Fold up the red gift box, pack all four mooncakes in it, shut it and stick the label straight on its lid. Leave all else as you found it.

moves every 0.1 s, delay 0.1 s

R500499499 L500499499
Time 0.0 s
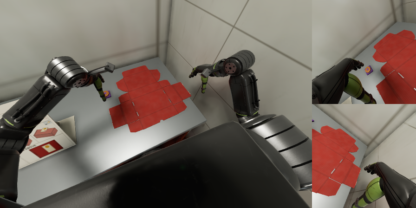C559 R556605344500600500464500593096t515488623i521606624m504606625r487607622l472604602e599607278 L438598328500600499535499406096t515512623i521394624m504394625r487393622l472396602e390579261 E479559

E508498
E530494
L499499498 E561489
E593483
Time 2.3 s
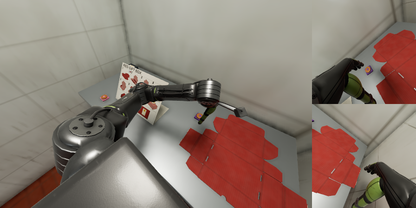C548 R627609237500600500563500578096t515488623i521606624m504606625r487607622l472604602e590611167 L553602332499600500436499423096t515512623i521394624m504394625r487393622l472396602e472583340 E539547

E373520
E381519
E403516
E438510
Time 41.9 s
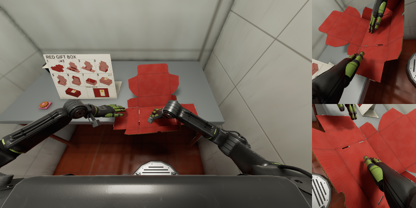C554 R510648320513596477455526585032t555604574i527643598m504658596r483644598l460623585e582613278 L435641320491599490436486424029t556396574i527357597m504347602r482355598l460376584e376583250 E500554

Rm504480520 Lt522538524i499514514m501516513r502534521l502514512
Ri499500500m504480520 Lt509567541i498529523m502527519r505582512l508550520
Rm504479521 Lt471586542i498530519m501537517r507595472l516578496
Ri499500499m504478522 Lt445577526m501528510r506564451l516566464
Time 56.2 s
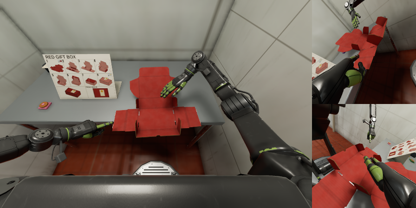C554 R536620352507597477404500472030t555604574i526644596m504654602r482645598l460623585e580582304 L423641299513598512428518433000t531417587i526359600m505460564r490462559l479462554e368547233 E500554

Rt523470519i499488513m501489510r501480515l500494506
Rt516441537i498473523m502473519r504435521l504464519
Rt483417545i498472520m502461519r507405490l514428505
Rt445415531m501469512r506422456l517427472
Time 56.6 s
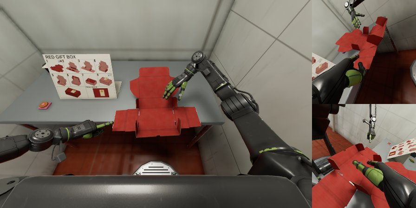C554 R536620352507597477404500472060t572547611i525619618m506626621r485576617l470582604e580582304 L423641299513598512428518433000t531417587i526359600m505460564r490462559l479462554e368547233 E500554

Rt449443512i499487506m500481504r505464454l508457459
Rt469471500l506489473
Rt488488497r500499493l504499492
Rt494495498m500499500r500500495l502500495
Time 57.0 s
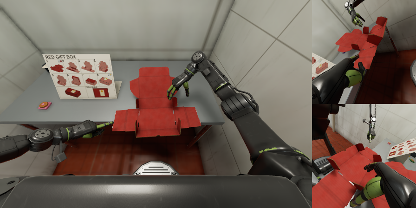C554 R536620352507597477404500472096t521490624i524606624m506607625r490540571l478538564e580582304 L423641299513598512428518433000t531417587i526359600m505460564r490462559l479462554e368547233 E500554

Rt495498499r500501495
hold
Rr500500499
hold
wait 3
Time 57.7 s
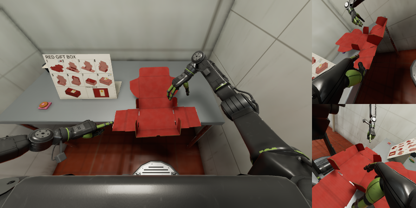C554 R536620352507597477404500472096t515488623i524606624m506607625r490540566l479539560e580582304 L423641299513598512428518433000t531417587i526359600m505460564r490462559l479462554e368547233 E500554

R501503499t500510501i500491501m500495500 Lt496527526i499531521m500498529r500497507l500499503
R501508499 Lt488578538i498542525m501460559
R501510499t499509501i500493501m500495500 Lt487588530i498524515m501435554l500500503
R501510499t499507500i500494500m500495500 Lt488565510i499507503m501440528r500500502
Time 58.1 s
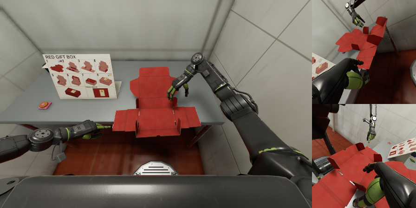C554 R536623352507597477404500472087t515498624i524597625m506602625r490540566l479539560e579583303 L423641299513598512428518433054t522481626i524398625m506426622r490460565l479461557e368547233 E500554

R501509499t500507500i500494500m500494500 Lt493531497m501469503l500500503
R501509499t500506500m500495500 Lm500490499
R501510499t500507500i500495500m500495500
R501510499t500506500i500494500m500495500 Lm500498500
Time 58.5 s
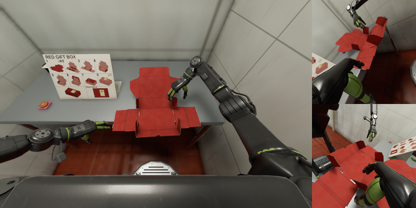C554 R536628352507597477404500472072t515506624i523590625m506595625r490540566l479539560e578584303 L423641299513598512428518433096t515511623i524395624m506394625r491460566l478461560e368547233 E500554

R501509499500499500500t500506500i500494500m500495500 Lt500501500
R501509499t500505500i500495500m500495500
R500509499t500505500i500495500m500495500
R501509499i500495500m500495500 L501499498
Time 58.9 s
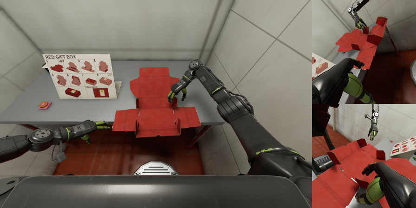C554 R536633352507597476404500472058t515513624i523583625m506589625r490540566l479539560e577585303 L423641299513598512428518433096t515512623i524395624m506393625r491460566l478461560e368547233 E500554

R501506499t500504500i500495500m500495500 L501499497502500498500
R501503499i500495500m500495500 L502499497503500497500
Rt500503500i500495500m500495500 L500499498503500498500
Rt500503500i500495500m500495500 L500500496503499498500
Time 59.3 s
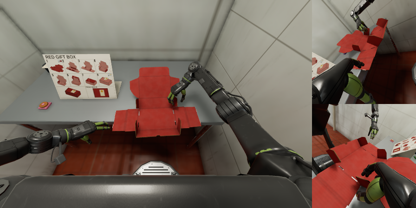C554 R536635352507597477404500472048t515517624i523577625m506582625r490540566l479539560e576586303 L423641299516598515429522433096t515512623i524395624m506394625r491460566l478461560e368548231 E500554

Rt500503500i500495500m500495500 L502499497503499497500
Rt500503500i500495500m500495500 L503499497504500496500
Rt500503500i500495500m500495500 L503500496504500496500
Rt500503500i500495500m500495500 L505500496504500495500
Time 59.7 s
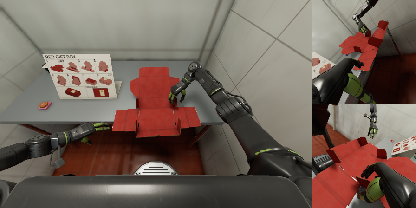C554 R536635352507597477404500472038t515520624i523570625m506576625r490540566l479539560e576586303 L424641298521596521431530434096t515512623i524395624m506394625r491460566l478461560e368553224 E500554

Rt500503500i500495500m500495500 L504500497503500496500
Rt500498500i500495500m500495500 L502499498502500498500
Ri500495500m500495500 L501498498
Ri500495500m500495500
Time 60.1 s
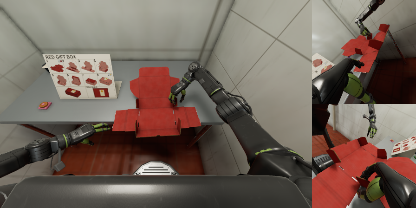C554 R536635352507597477404500472031t515520624i523564625m506569625r490540566l479539560e576586303 L425641297525594524432534435096t515512623i524395624m506394625r491460566l478461560e369557221 E500554

Ri500495500m500495500
Ri500495500m500495500
Ri500495500m500495500
Ri500495500m500495500
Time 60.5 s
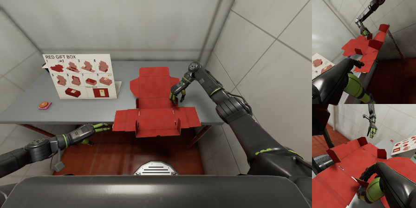C554 R536635352507597477404500472026t515519624i524558626m506563625r490540566l479539560e576586303 L425641297525594524432534435096t515512623i524395624m506394625r491460566l478461560e369557221 E500554

Ri500495500m500495500
Ri500494500m500495500
Rm500495500
Rm500495500
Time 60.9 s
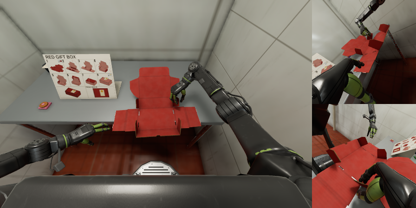C554 R536635352507597477404500472020t515519624i524552626m506557625r490540566l479539560e576586303 L425641297525594524432534435096t515512623i524395624m506394625r491460566l478461560e369557221 E500554

Rm500495500
Rm500495500
Rt501510499i499497498m500498498r500500499l500500499
Rt500506500i500500499m500498500r500501500l500501500
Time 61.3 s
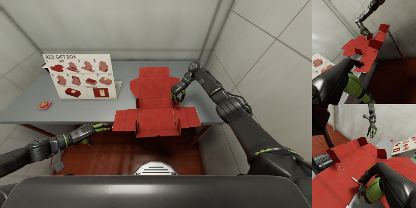C554 R536635352507597477404500472014t515521624i523549625m506551625r490540566l479539560e576586303 L425641297525594524432534435096t515512623i524395624m506394625r491460566l478461560e369557221 E500554

Rt500507500i500501500r500501500l500501500
R499500495503505501500t500505501i501502501r500500501l500500501
R497500490507510501500t500506501
R497500486508513502500t500507500
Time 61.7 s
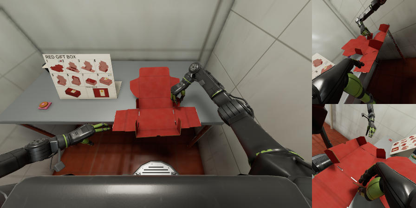C554 R535635350505598481402501479006t515529625i524551625m506550625r490540566l478539560e582590298 L426641297525594524432534435096t515512623i524395624m506394625r491460566l478461560e369557221 E500554

R496500486509514502500t500508500
R495502486510513501500t500508500
R495504486510512501500t501512496i498495498m500494496r500500498l501500498
R496506486511511501500t502522490i497489495m499487492r500500497l501500497e522512474
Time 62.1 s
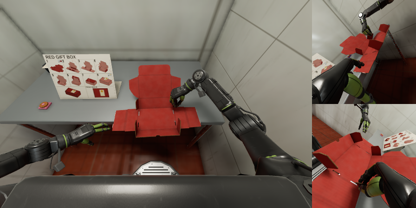C554 R533636345501600495400501499000t515536625i524550625m506551626r490540566l479539560e593598287 L425641298525594524432534435096t515512623i524395624m506394625r491460566l478461560e369557221 E500554

R496507486512510501500t504531484i496485493m498482489r500500497
R497507487512510501500i496487494r500500497l501500497
R497507489513509501500r500500497
R497507490513508501500i497487493r500500497l501500498
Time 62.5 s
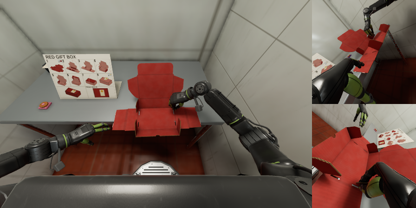C554 R530639341500599515401498514000t515537624i524548624m507550624r490540562l479539556e600603275 L425641298525594524432534435096t515512623i524395624m506394625r491460566l478461560e369557221 E500554

R497507491513508501500i495488494r500500497l500500498
R498506493511507501500
R499505495508505501500t504531485i494490495r500501497l500500498
R500503497
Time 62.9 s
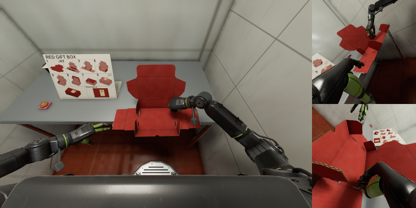C554 R529641338501595531403493523000t515536624i526547624m507550624r490540559l479539554e603607266 L425641298525594524432534435096t515512623i524395624m506394625r491460566l478461560e369557221 E500554

hold
R501501500500500500500t505531485i493489494r499501498l500501499
hold
hold
Rr500502499l500501499 Lt515494501i499492497m498509501r499501494l501501495
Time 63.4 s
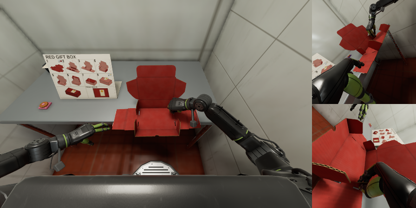C554 R529641338501595532403493523000t515536624i526547624m507550624r490541556l478540552e603607266 L425641298525594524432534435096t515512623i524395624m506394625r491460566l478461560e369557221 E500554

Lt517490501i499494497m498515501
Lt512476504i500494498m498515501r500502495
Lt503464503i501494497m498513500r500501497
Lt502463501m499514499
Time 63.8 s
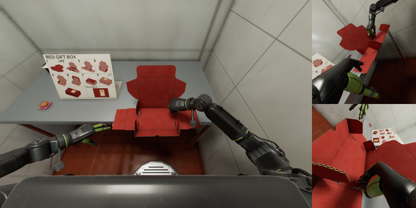C554 R529641338501595532403493523000t515536624i526547624m507550624r490543556l478541551e603607266 L425641298525594524432534435074t531488627i523388622m504411626r490462560l479462555e369557221 E500554

Lt501464495i501494497m501514498
Lt501465489i501492495m501514497
Lt500467485i501492495m501513496
Lt500474484i501492495m501513496
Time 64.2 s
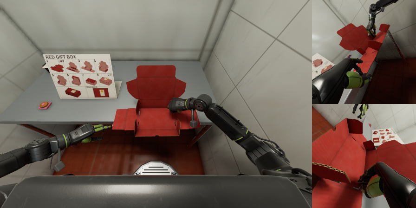C554 R529641338501595532403493523000t515536624i526547624m507550624r490543556l478541551e603607266 L425641298525594524432534435023t532442618i524379616m504429623r490462559l479462555e369557221 E500554

Rt506531485i493488494l500501500 Lt500481483i501490493m501512495
Lt500487484i501491493m500512494
Lt500490485i501493494m500511494
Lt499493486i501492493m500511493
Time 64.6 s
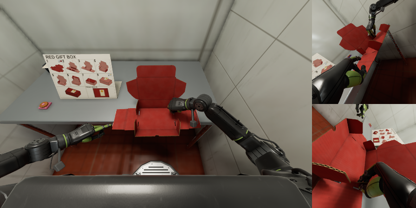C554 R529641338501595532403493523000t516536624i526547624m507550624r490543556l478542551e603607266 L425641298525594524432534435000t532421597i526368608m505445616r490462559l479462555e369557221 E500554

Ri493487493 Li501492492m500510492
Li500494494m500510492
L501499500m501509491
Lm501508491
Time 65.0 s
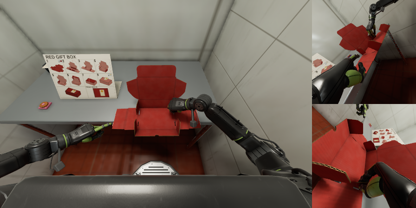C554 R529641338501595532403493523000t515537624i523548624m507550625r490543556l478542551e603607266 L425641298525594524432534435000t531417588i526360601m505458605r490462559l479462555e369557221 E500554

Lm500508491
Lm500507490
Lm500506490
Lm500505490
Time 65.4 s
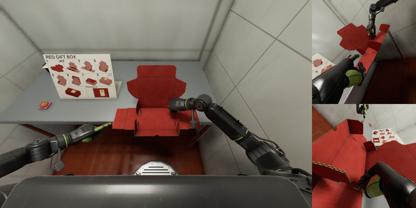C554 R529641338501595532403493523000t515537624i523548624m507550625r490543556l478542551e603607266 L425641298525594524432534435000t531417588i526359600m506467592r490462559l479462555e369557221 E500554

Lm500505490
Lm500503491
Lm500501493
Lm500499495
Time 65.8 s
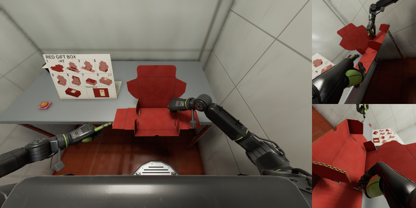C554 R529641338501595532403493523000t515537624i523548624m507550625r490543556l478542551e603607266 L425641298525594524432534435000t531417588i526359600m506472581r490462559l479462555e369557221 E500554

Lm500498496
Lm500498496
Lm500498496
L501498502499500502500m500498496
L501496505497501504500m500498496
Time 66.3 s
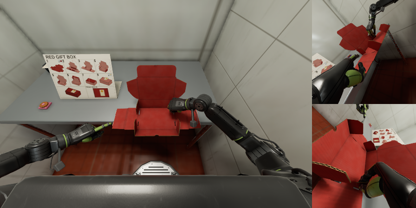C554 R529641338501595532403493523000t515537624i523548624m507550625r490543556l478542551e603607266 L425641298524594523432533435000t531417588i526359600m506469574r490462559l479462555e369556222 E500554

L503496507495503506500m500498497
L504496508495503507500m500497497
L506495509495503506500m500497497
L505494509495503506500m500497497
